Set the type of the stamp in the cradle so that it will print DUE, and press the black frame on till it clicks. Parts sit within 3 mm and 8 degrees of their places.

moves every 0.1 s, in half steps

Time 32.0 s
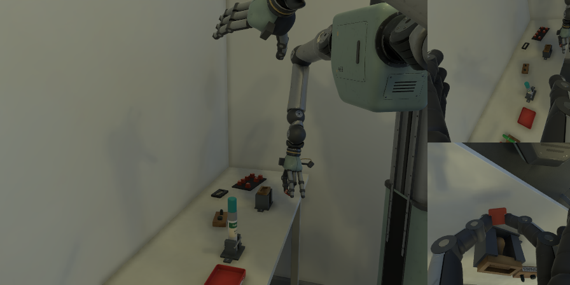C514 R570641610480597487525492403010t500484644i523587641m500513646r477584642e594507661 L517492459472541587590543509126t500576645i523426647m500426647r477426647e599503372

R509502504488502551500t500512495i500498501r500497501
R509504506487502552500i500497502r500497501
R511512506487500554500i500496502r500496502
R511522504487498552500e500604471
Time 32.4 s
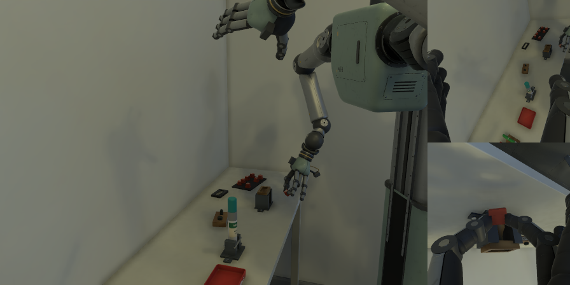C514 R571642611446582479527493404010t500485644i523584643m500513646r477580644e597515659 L517492459472541587590543509126t500576645i523426647m500426647r477426647e598503372

R512532502491498545500
R508538500493500535500i500498501r500498501
R507534497496500520500t500510496i500497501m500486494
R503524496t500508497m500487495
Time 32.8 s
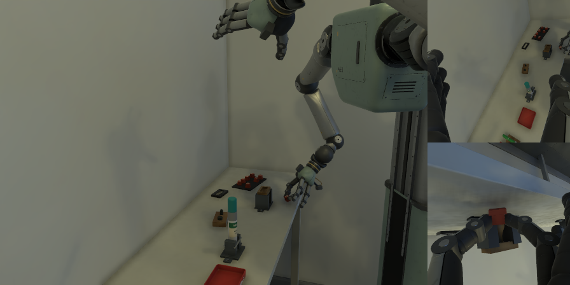C514 R572649611431568475529494404010t500485644i523581644m500513646r477578645e598535652 L517492459472541587590543509126t500576645i523426647m500426647r477426647e598503372

R502512498500500502500t500505499i500497501m500493498r500499500
Rr500500499
Rr500501499
Rt500505498i500501500r500502499
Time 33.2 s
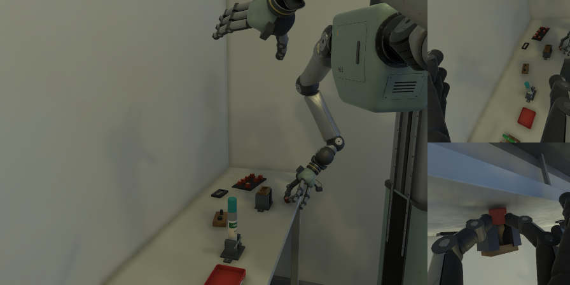C514 R572650611431567475529494404011t500484645i523579645m500514646r477578645e599537651 L517492459472541587590543509126t500576645i523426647m500426647r477426647e598503372

Rt500504499m500494498
Rt500501499i500500499m500498499r500499500
Rt500499500i500499500m500501500
hold
Rt500499500m500501500
Rt500499500m500501500
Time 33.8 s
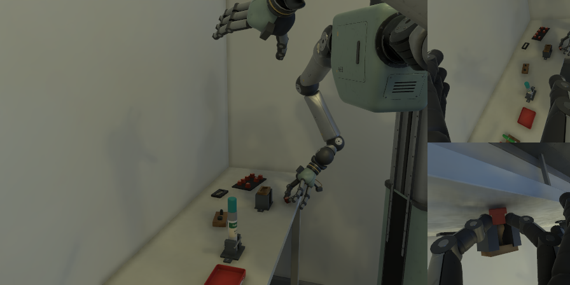C514 R572650611431568475529494404015t500483645i523579644m500515647r477577645e599536651 L517492459472541587590543509126t500576645i523426647m500426647r477426647e598503372

Rt500496500i500501500m500503500r500502500
Rt500492500i500509496m500507500r500508496
Ri500515491m500507500r500517491
Ri500515491r500517490
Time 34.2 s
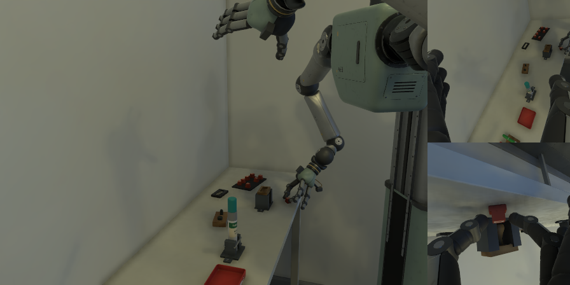C514 R572650611431568475529494404027t500477645i523589639m500521647r477588640e599537651 L517492459472541587590543509126t500576645i523426647m500426647r477426647e598503372

Ri500513491m500503500r500513492
Ri500510492r500510493
Rr500507494
Ri500504496
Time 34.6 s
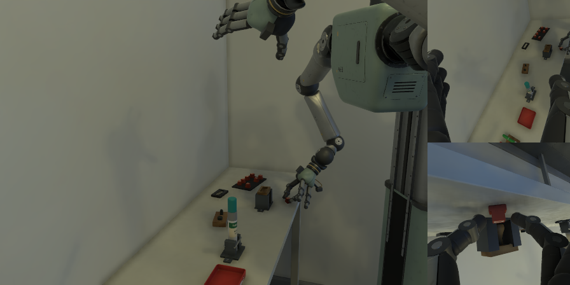C514 R572650611431568475529494404031t500475645i523600631m500523647r477601631e599537651 L517492459472541587590543509126t500576645i523426647m500426647r477426647e598503372

Rr500502498
Ri500502499
Rr500502498
R500496500t500502500m500498500r500504497
R500482500500500498500m500496499
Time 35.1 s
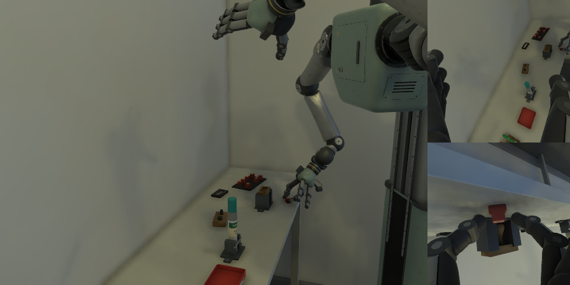C514 R572650611431568475529494404030t500475645i523603629m500523647r477598633e599536651 L517492459472541587590543509126t500576645i523426647m500426647r477426647e598503372

R500468500501502494500t500506498i500497502m500490497r500502498
R500468500506502483500t500502500i500499500m500499500r500503497
R498480500510502471500t500504499i500499501m500494499r500502498
R496484497511502466500t500499501i500502498m500504502
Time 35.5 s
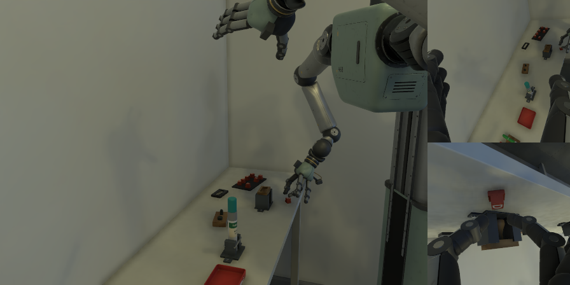C514 R572645611439577479526495404022t500479644i523601630m500518646r477599633e597525656 L517492459472541587590543509126t500576645i523426647m500426647r477426647e598503372

R496484497511502466500m500503501
R496484497511502466500
R496486497509502465500
R496486497509502465500
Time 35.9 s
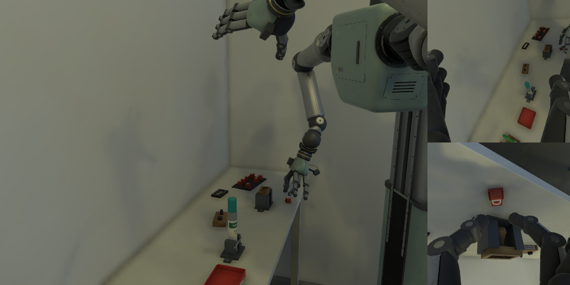C514 R571642611460591487523496403025t500478645i523602629m500521647r477599633e596512660 L517492459472541587590543509126t500576645i523426647m500426647r477426647e598503372

R496488499510502469500
R500492500506502481500
R502496500
hold
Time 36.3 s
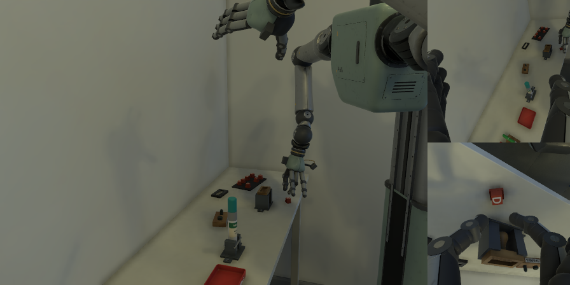C514 R571640611474596492521497402025t500478645i523602629m500521647r477599633e596508661 L517492459472541587590543509126t500576645i523426647m500426647r477426647e598503372

hold
hold
R504516501
R508530502502498500500
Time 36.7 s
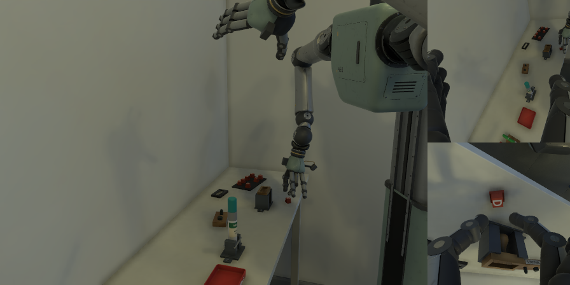C514 R571643611474596492521497402025t500478645i523602629m500521647r477599633e595509661 L517492459472541587590543509126t500576645i523426647m500426647r477426647e598503372

R508534502
R504530501
R502524500
R502518500
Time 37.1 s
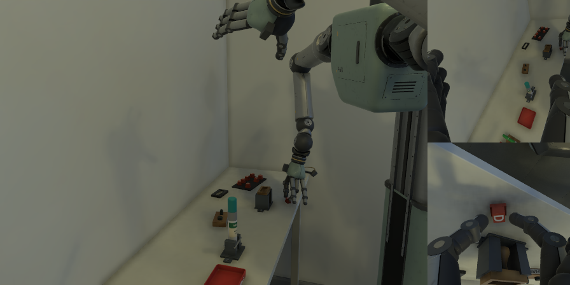C514 R572649611474596492522498402025t500478645i523602629m500521647r477599633e593514659 L517492459472541587590543509126t500576645i523426647m500426647r477426647e598503372

hold
hold
hold
Rt500504500m500496500r500504496
R502500500t500505500m500495500
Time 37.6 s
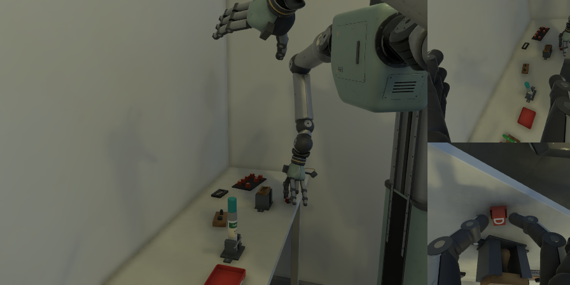C514 R572650611474596492522498402023t500479645i523602629m500519647r477599633e593516659 L517492459472541587590543509126t500576645i523426647m500426647r477426647e598503372

Rt500505500m500495500
Rt500505500m500495500
Rt500505500m500495500
Rt500505500m500495500
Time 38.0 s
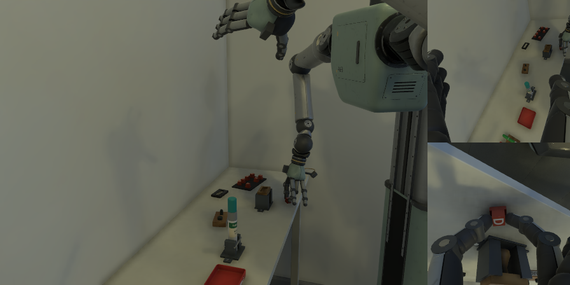C514 R572650611474596492522498402013t500484645i523602629m500515647r477598633e593516659 L517492459472541587590543509126t500576645i523426647m500426647r477426647e598503372

Rt500502499m500496498
Rt500506497i500499502m500489495r500502498
Rt500511495i500496504m500482491r500499501
Rt500512494i500494505m500481491r500496503
R502488500t500512495i500494505r500494504
